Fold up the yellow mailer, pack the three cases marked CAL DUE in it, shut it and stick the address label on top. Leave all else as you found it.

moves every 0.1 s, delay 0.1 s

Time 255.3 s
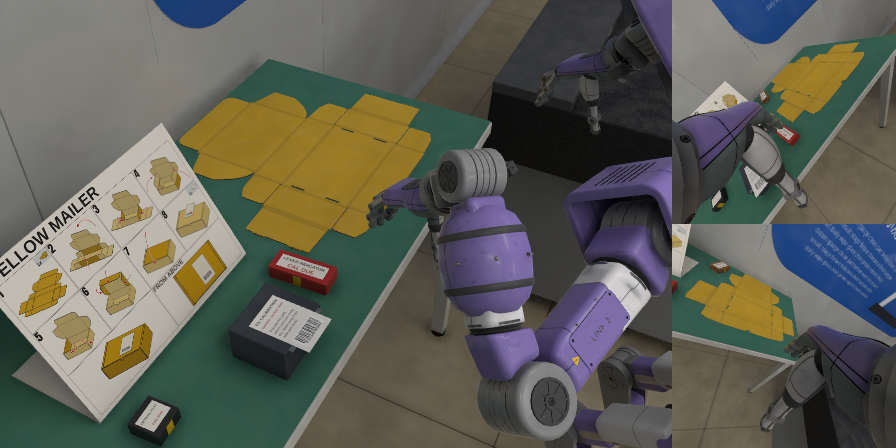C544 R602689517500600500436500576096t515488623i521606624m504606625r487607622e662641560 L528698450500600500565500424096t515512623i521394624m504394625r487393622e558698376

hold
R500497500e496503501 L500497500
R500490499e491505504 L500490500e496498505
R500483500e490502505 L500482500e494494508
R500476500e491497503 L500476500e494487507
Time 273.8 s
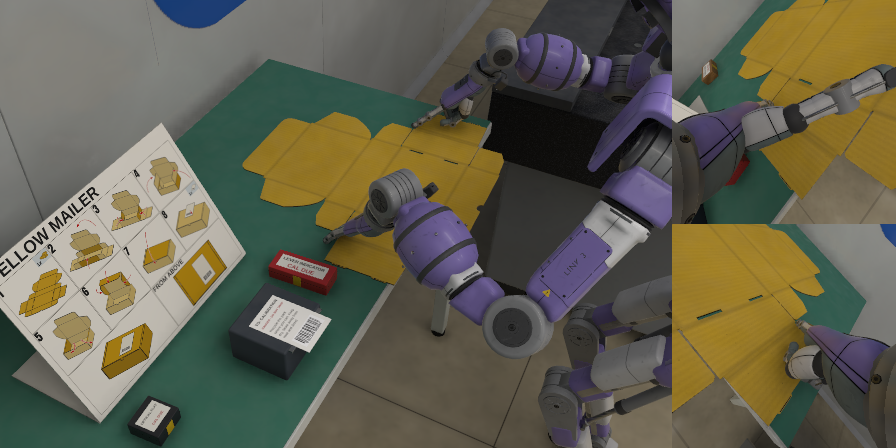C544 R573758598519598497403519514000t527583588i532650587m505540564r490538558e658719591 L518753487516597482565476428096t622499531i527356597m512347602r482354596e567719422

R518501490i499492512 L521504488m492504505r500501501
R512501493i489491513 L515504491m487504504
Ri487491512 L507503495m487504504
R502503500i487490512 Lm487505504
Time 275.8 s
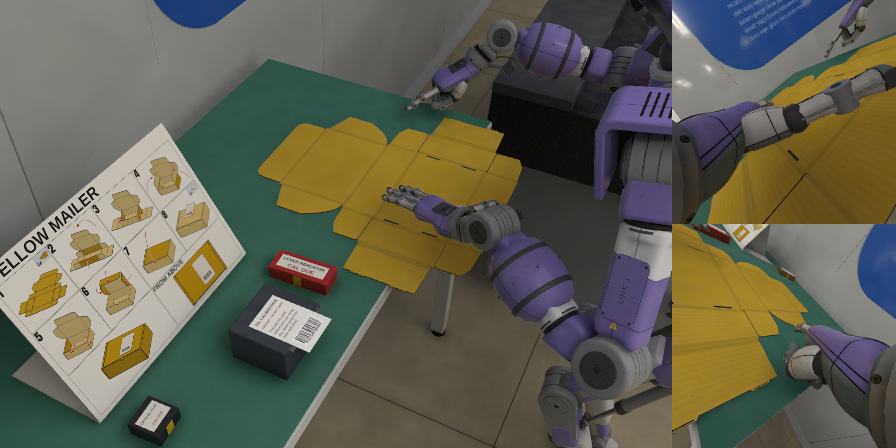C544 R562754611489599495403489481000t527583588i527644597m505540564r490538558e659716594 L543754510477593530559538429096t622499531i527356597m504346602r483355597e604732414

R480507516499489508500 L522510534514501512500
R479507515499489508500 L520510533514501512500m500499499
R478507515499489508500 L517510532513501511500m500503503
R481506513499491507500 L511513526512500509500
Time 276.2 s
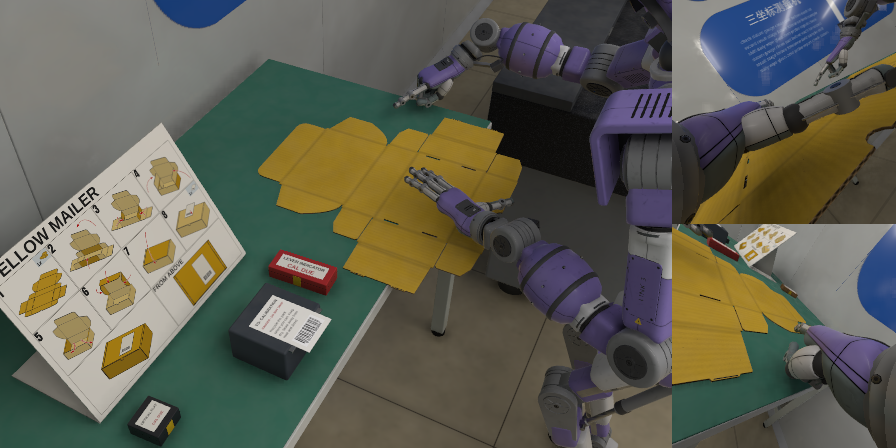C544 R553757618478597490409476466000t527583588i527644597m505540564r490538558e646715593 L552758525462579548550561438096t622499531i527356597m504344599r483355597e621737423

R486504509499493506500 L502519518509500507500m500502502
R491503502500495504500 L496521510506500504500
R492502495500497502500 L494520507505500503500
R489502487500497501500 L495515504503500502500
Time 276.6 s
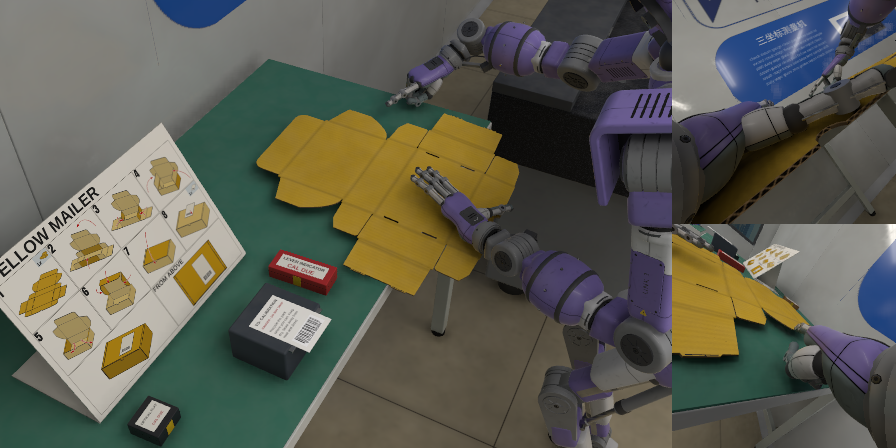C544 R546758620472595485416468457000t527583588i527644597m505540564r490538558e633709593 L552765532455569557543573447096t622499531i527356597m504347602r483355597e627739432

R485503479499495502500 L498506502501500501500
R483503474499494502500
R483503473499493502500
R483502473498493503500
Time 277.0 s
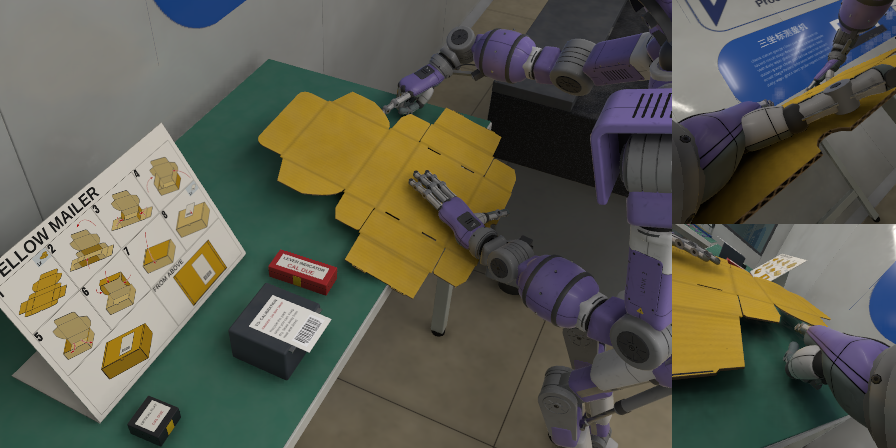C544 R540759611470594482420465451000t527583588i527644597m505540564r490538558e628710590 L551768533454567558542574448096t622499531i527356597m504347602r483355597e626740434

R485502473498493502500
R488501478499493502500 L500500498498501499500
R492501484499495501500 L501500496495501496500
R495500491499497501500i501500499 L502499494492502493500
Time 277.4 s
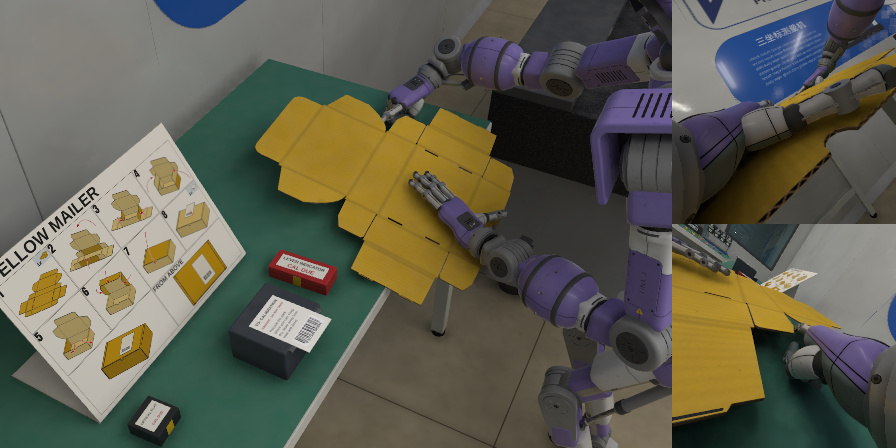C544 R534760600469592477427461444000t527583588i526643597m505540564r490538558e622709586 L552768533455569557543572446096t622499531i527356597m504347602r483355597e626740433

R498500496 L504498492488502491500
R499499499500500500500i501501499 L503497492486502490500
Ri500502499 L503496493486502489500
Ri500501500 L503497493486503489500
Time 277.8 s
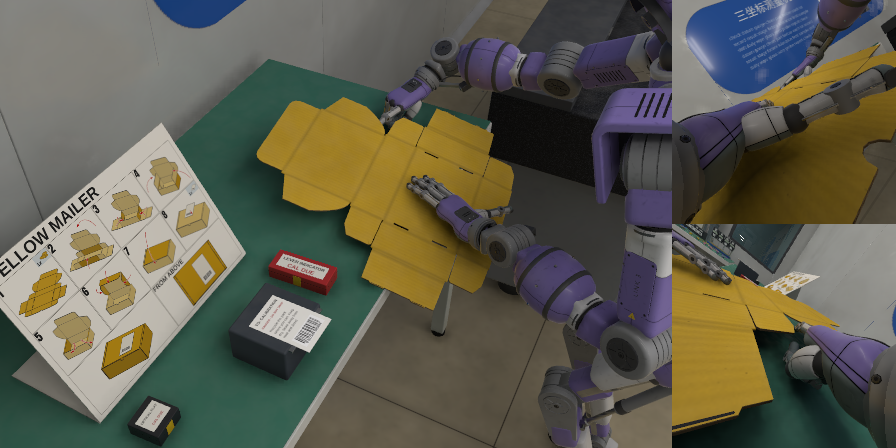C544 R533760598469592476428461443000t527583588i527643597m505540564r490538558e620709585 L553767529467584544550555433096t622499531i527356597m504346602r483355597e621739428

Ri500501499 L501499492486504490500m500501501r499501502
Ri500501498 L500502492486504490500m500503503r499503504
Ri500504494 L500504492485505490500m501506507r499505507
Ri500504494 L499505493486505490500i499500500m501509511r499508509
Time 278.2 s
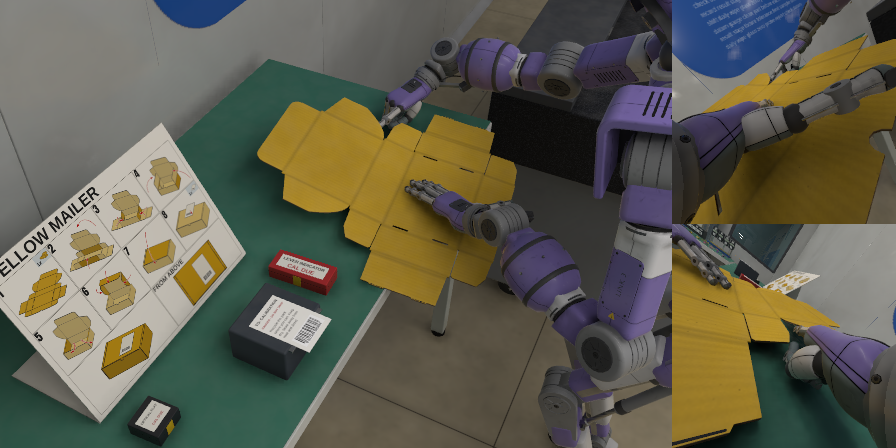C544 R533760598470592476428461443000t527583588i527642599m505540564r490538558e620709585 L554766525482594528552533421096t622499531i527355596m504344598r482353595e610739426

R500499500i499505494 L499507494488504491500i500500499r499507508
L500508495490503493500i500500499m502512513r499505506
Li500501501m502511513r499504504
Ri502504494 Li499505505m503511513r499502502
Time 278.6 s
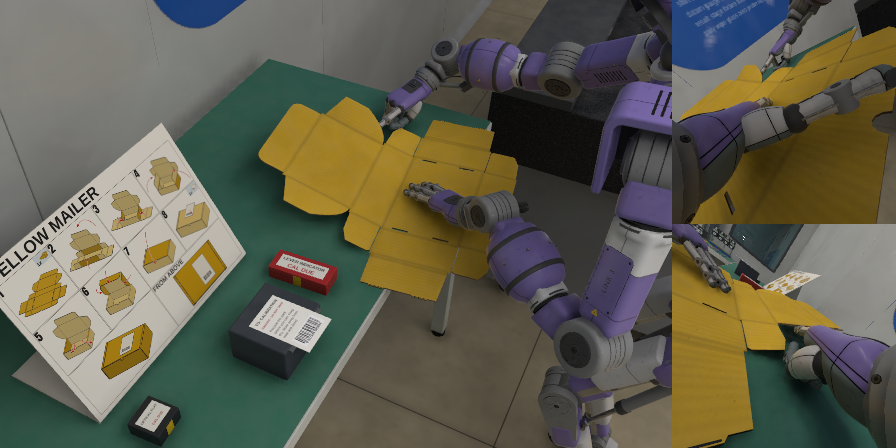C544 R533760598470592476428462442000t527583588i525642599m505540564r490538558e620709585 L554765523489598518549521416096t622499531i527354593m504343597r482353595e601738427

Ri503504494 Li499507509r499501501
Ri504504494 Li499508509m504508509r500504504
Ri505504495 Li499506508m504505506r500505505
R499500499 L501513498i499509510m505502502r500506506
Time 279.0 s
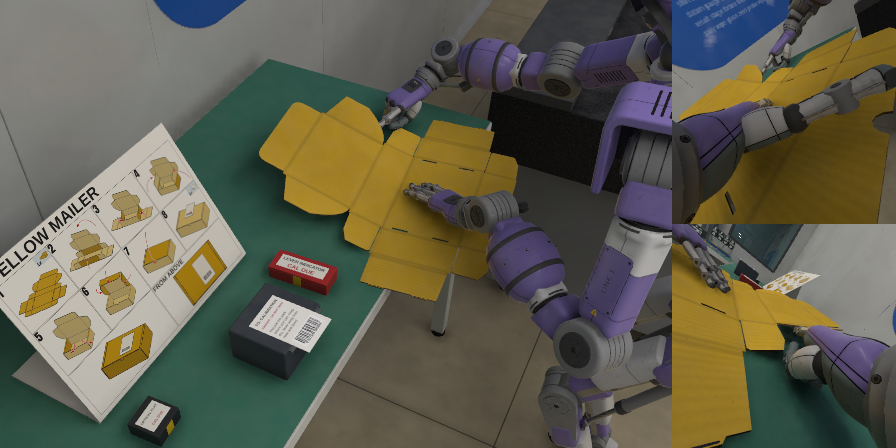C544 R533760598470592476428461443000t527583588i526642599m505540564r490538558e620709585 L554765523489598519549522416096t622499531i527355595m504343598r482354595e601737427

R496501495500497500500i505504495 L502517498i499509510m504498497r500507508
R492502492500494500500i504504494 L502519498i499508508m504495493r500508509
R489502490500493501500i503504494 Li500506507m504496493r500507508
R491500489500494501500e471469494 Li500507508m502496493r500507509
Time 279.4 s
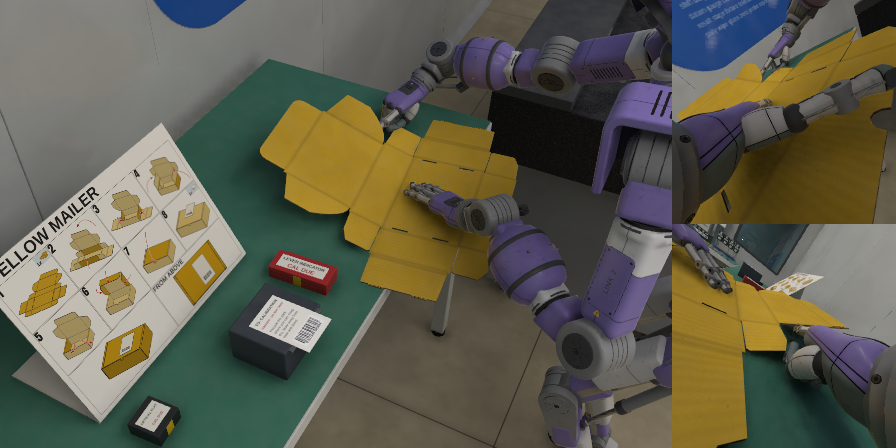C544 R531761596471592474430461440000t527583588i527642599m505540564r490538558e615705584 L554766523488597520549523416096t622499531i526353593m507340594r482352593e602737426

R496499491500496500500i502504494 Li501509511m498499499r501508510
Ri501504494 Lm495500500r501511512
R499501498501498500500 Li502511513m494503504
Li504508510m497505508r502511513
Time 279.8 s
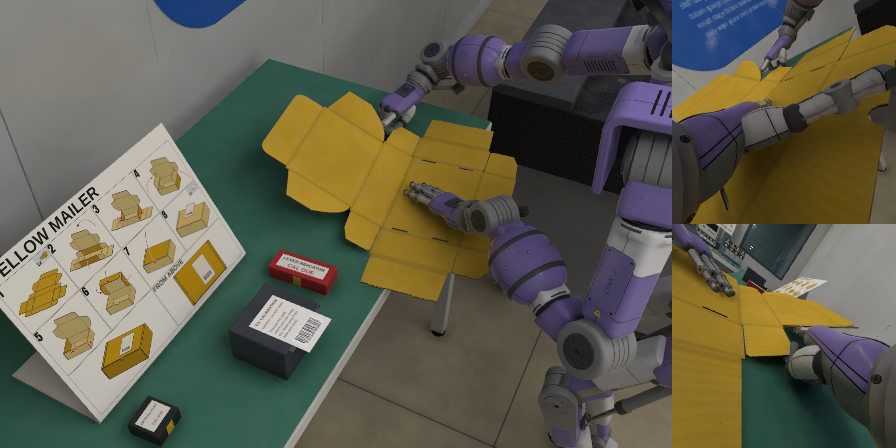C544 R530761594472592473433461437000t527583588i526642599m505540564r490538558e608698582 L554767523488597520549524416096t622499531i526353592m504340593r482351593e602737426

R499501499i504504495 Li504506508m500508510r502511513
Ri505504495 Li505505506m502512514
Ri506504495 Li505503503m503512514r502510512
Ri507504495 Li505500499m503512513r502509510
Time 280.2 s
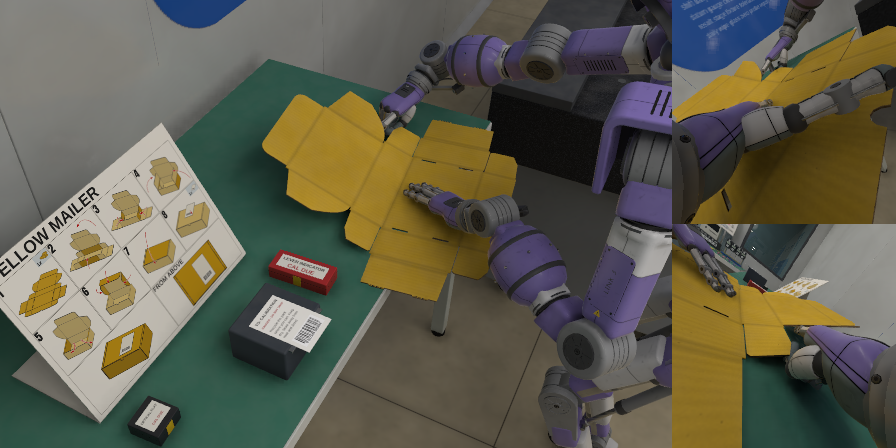C544 R530761594472592473433461437000t527583588i526642599m505540564r490538558e608697582 L554766523488597521549524416096t622499531i528354594m504342596r482352594e602737426

Ri507504495 Li504497495m502512513r501506507
R500497497500497501500i507504495 Li502496494r499501501
R502493493499494502500i506504494 Li499496494m501512513r497496495
R505488492499489502500i504504494e497493501 Li496496493m500512513r496496494
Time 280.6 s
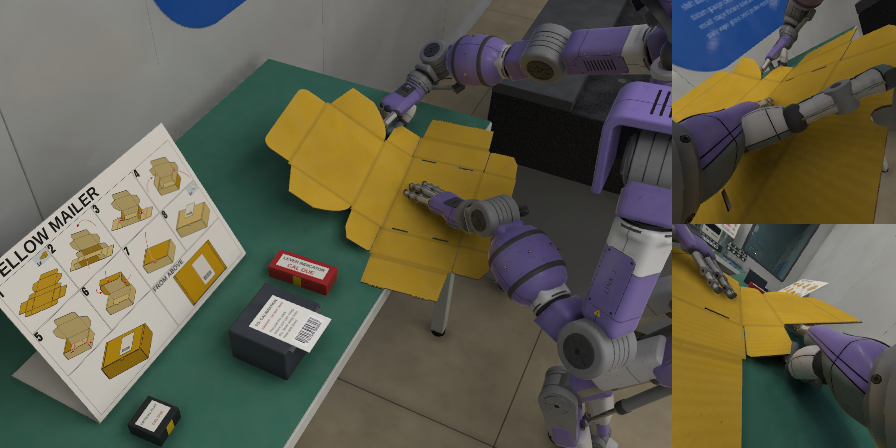C544 R530760593471591471435460436000t527583588i529644597m505540564r490538558e608697583 L554767523487597520550524417096t622499531i531352591m505342596r483352593e602737426

R510483492500485501500i502504494e493487502 Li497501501m501512514r496496494
R512481495502486500500i500504494e507504506 Li496502503m501511514r497497495
R512484497504490498500i499504494e521521507 Li496502503m503511514r500501500
R513488497506492496500i498504494 Lm504511514r503505507
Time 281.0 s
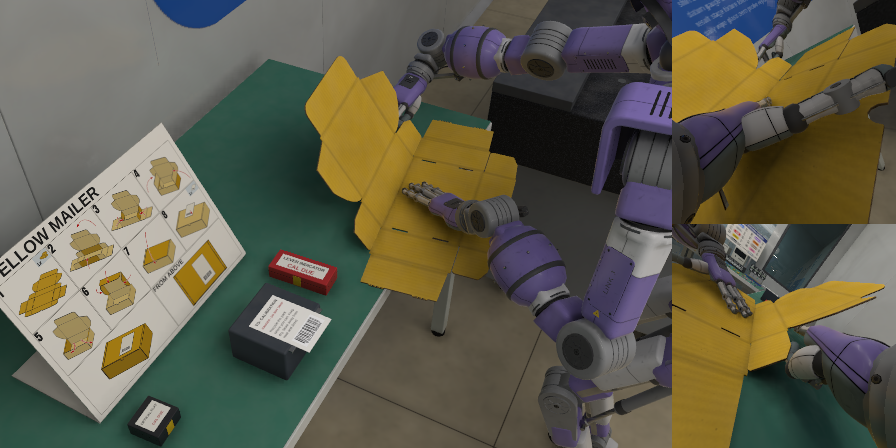C544 R534753590477592468448460425000t526583588i527645596m505540564r490538558e609697584 L554767523489597520549523416096t622499531i528351589m503339592r479347586e602737426

R512488497507493496500i499504494 Li496502503m505511514r503507510
R513487497509494494500t501500498i502504494 Li497502504m506511514r504507510
R516485496513494492500t502498499i505504494 Lm507511514r505507510
R517485495516495492500t502496501i508504494e520505512 Li498504505m507511514r506509512
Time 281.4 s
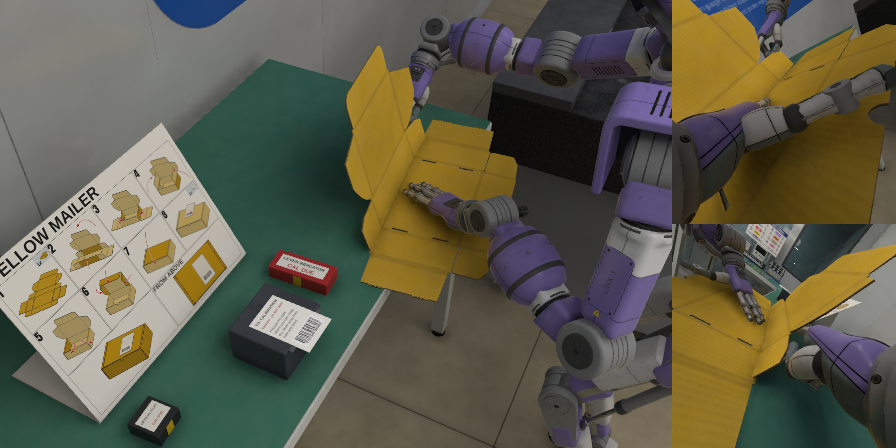C544 R541747589488597478452475416000t527583587i524646595m505540564r490538558e617704587 L554767523489597520549523416096t622499531i526351589m504340593r481350590e602737426

R516487494516497492500t501495502i510503494 Li499507509m506512514r505511513
R516488493516499491500t500500499i510503494 Li500510512r504511513
R517489491516501491500t498503498i507503494 Li501511513m503512514r502511513
R517491490515503491500t498504499i502504494 Li501511512m501512513r501511513
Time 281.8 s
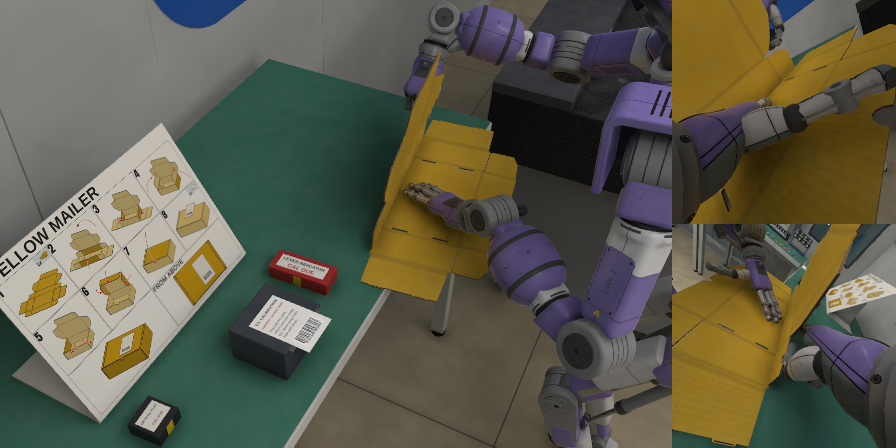C544 R549741588501600503453503412000t528580587i532648591m505540564r490538558e625705591 L554766523488597520550524417096t622499531i527353592m506342595r484352593e602737426

R517493489515504491500t498503500i497504494 Li501511512m499512513r499512513
R516495488515505491500i493502497 Li500511512m498511513r498511512
R517497486515506490500t499501501i493497504 Li500511512m497509511r498508509
R515501485513507490500t503500497i494492511 Li501512512m497508510
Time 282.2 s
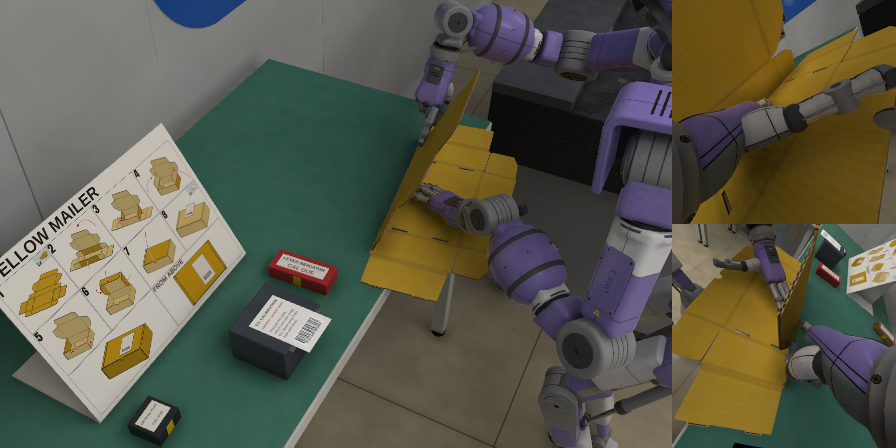C544 R557738583516595526448530420000t526583587i525652585m505540564r490538558e628705593 L554766524488597521550524417096t622499531i526355595m504343597r482353595e602737427

R513505486512507491500t503498499i499490513 Lm498510511r499507508
R509506490509505493500t502496501i506489513 Li503512512m499512513r501506507
R504505497t500499500i510489512e499496502 Li505512512m500512513r502505505
R496501507498498501500t498502500i510491511e502490509 Li506512512m501512513r503503504
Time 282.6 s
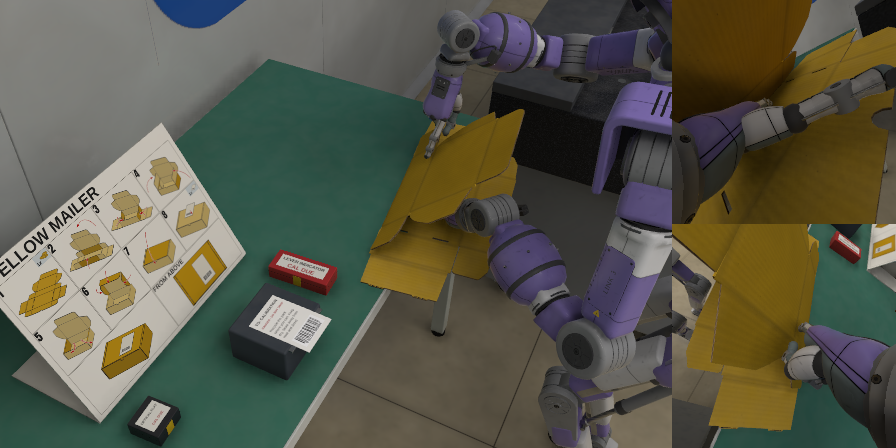C544 R562739578528589537444546431000t528581587i521645594m505540564r490538558e628706592 L554766524488597521549524416096t622499531i526355595m503343598r481353595e602737426

R490497515493494505500t498503500i511493509e502490509 Li506512512m501512513
R485497518489492507500t498502501i511493507 Lm501512513r502505505
R481499519486492509500i508495504 Lm500512513r501501501
R479503518485492510500i502499500 Li503512512m499512513r500500499
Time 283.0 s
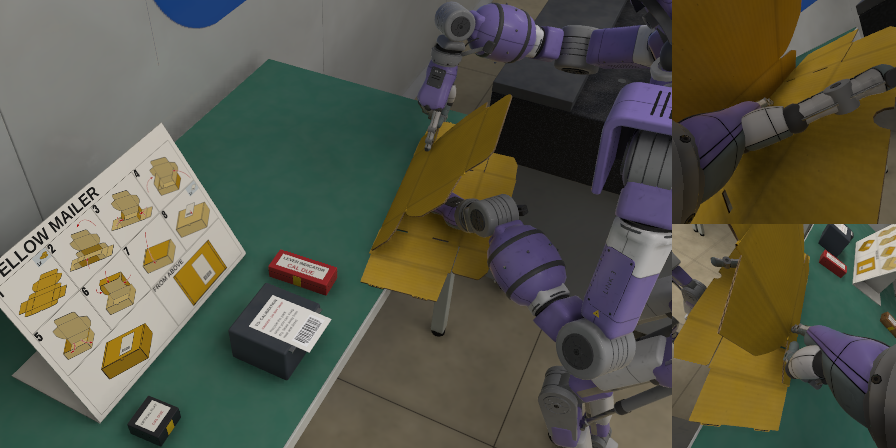C544 R557738583518595526446532422000t526584587i533639601m505540564r490538558e629703595 L554766523488597521550524417096t622499531i528355595m505343597r483353595e602738426

R478506517485493510500i494505495 Li502512512m498512513r499503504
R478510516485495510500i489508490 Li501512512m497512513r499506506
R477513515485498510500i489509489 Li501512512m496512513r498509510
R478515513486500509500i489507489 Li500512512r499510511
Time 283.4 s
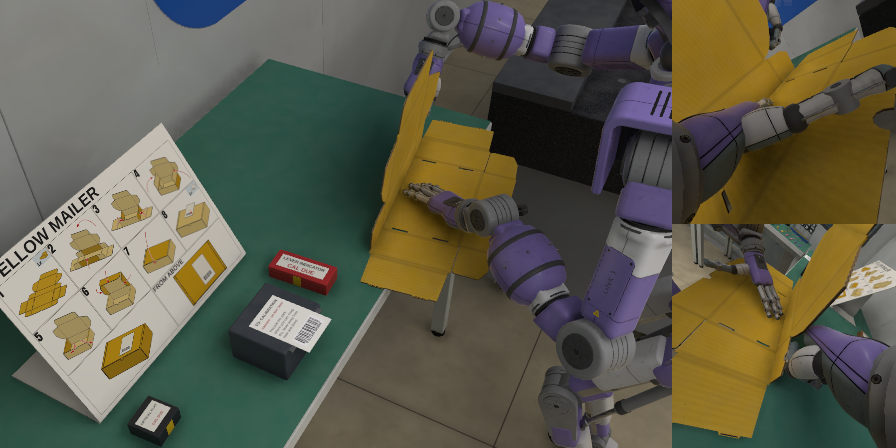C544 R547741589503600504451505413000t526584587i525645595m505540564r490538558e625702594 L554766524488597521550524417096t622499531i527355595m504343597r482353594e602738426

R478517513487502508500i498501499 Lm497512513r499510511
R483515514492505506500i505496506 Li502511512m498512513r501510511
R491513517497507503500i509494509 Li503511511m500512513r502512512
R503509527500507501500i505496506 Li504512512m501512513r504512512
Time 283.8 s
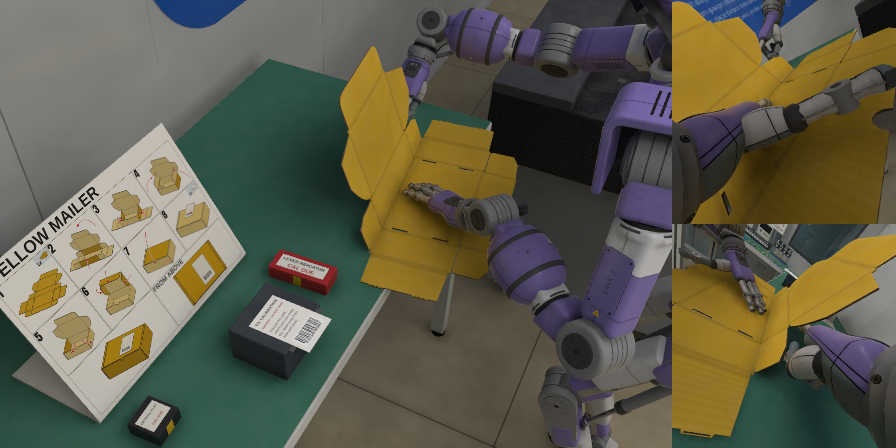C544 R539748595493599488447486417000t526584587i523647593m505540564r490538558e617700589 L554766524488597521549524416096t622499531i526355596m503344598r481354596e602738426

R514505537502507499500 Li505511511m502512513r505512512
R519502542502507499500 Li505511511m502512513
R520501542502507499500 Li505511510m501513513
R516502534502505499500i500500499 Li503510510
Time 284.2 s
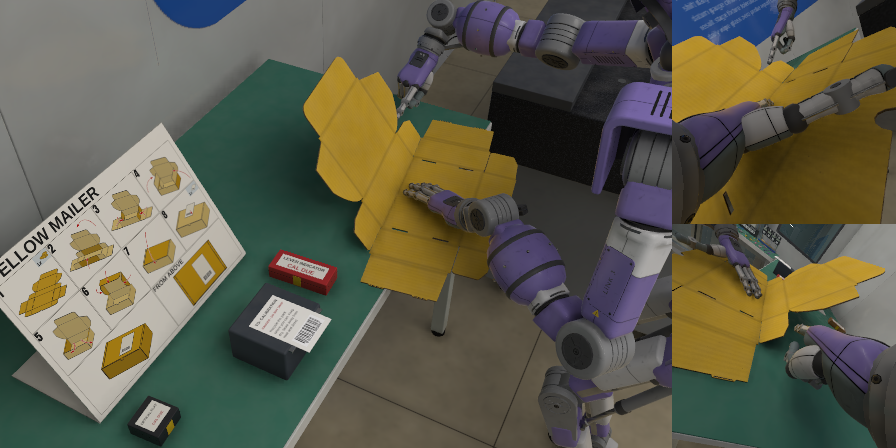C544 R546750611492599490438487423000t526584587i527644597m505540564r490538558e618696592 L553766524487597521550525417096t622499531i528356596m505344599r483355597e602737426

R510501524502503499500i500501499 Lm499513513r502512511
R505501512501502499500i500500499 Li500510510m498512513r501512511
Li499510510m496512512r500512511
Ri500499501 Li498510510m496513513r499510510
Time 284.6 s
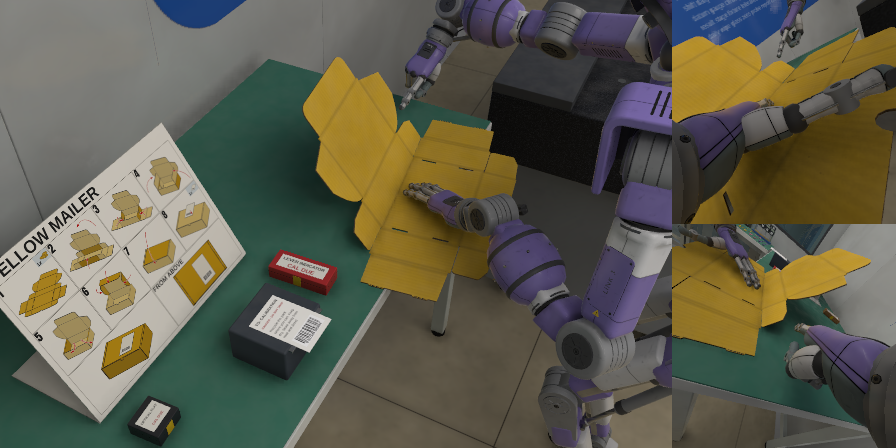C544 R550750619493599492434489425000t526584587i527644597m505540564r490538558e617691595 L553766524487597521550525417096t622499531i527356596m505345599r483355597e602738427

Li499509509m496513513r499509509
Lr500508508
R505500499501501499500 Li502509509m499513513r502507508
R512498496502503498500 Li503510510m501513513r503506507
R522497491503504496500 Li505510510m502512513r505505507
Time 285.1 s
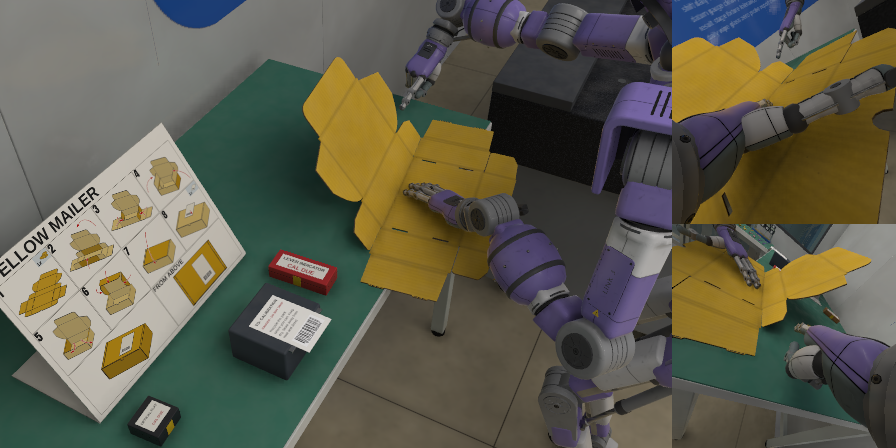C544 R551750619493600493434490426000t526584587i527643597m505540564r490538558e620694595 L554766524487597521549525416096t622499531i525356596m503344599r481355596e602737426

R528496488504505495500 Li506511510m503512513r505507508
R530496484504505495500 Li506511511m503513513r505508509
R532497475505505494500 Li504512512m502512513r504505506
R531499466506506493500 Li502511511m500512513r502503504
